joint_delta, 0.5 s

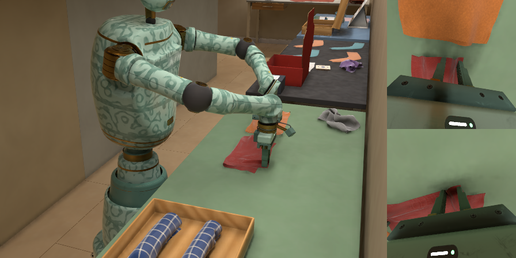R joints 87 17 -98 70 -123 89 29, 562 -93 813, 1 0 -100, 0 -100 0, 27. L joints 91 28 -104 88 107 -85 -5, 517 137 813, 0 0 -100, 100 -3 0, 27. Torso joints 288. Base. Camera 805 -1502 1512, -32 87 -38, 94 34 0

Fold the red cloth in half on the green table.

R499490497494496500506482 L498506499511494504504481 B500500500
